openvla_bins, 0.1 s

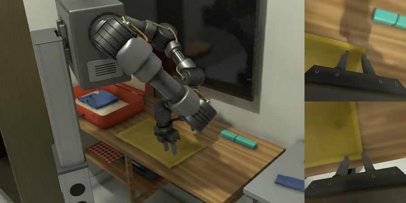R 79 213 1582, 19 82 54, 68 28 -68, 38. L 211 134 1698, 22 80 55, 68 28 -68, 38. Base. Camera 1727, -7 -89 -44

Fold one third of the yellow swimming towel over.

128 128 128 128 128 128 88 128 128 129 128 128 128 87 128 128 127
